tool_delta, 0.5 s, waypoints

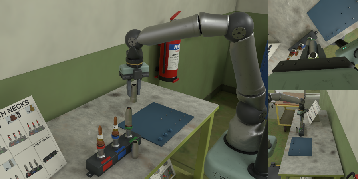R 9 459 963, 0 100 0, 94 0 34, 28. Base. Camera 1525, 1 42 91, 100 -2 0

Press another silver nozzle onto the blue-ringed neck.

R431403507500500497472 B500500500
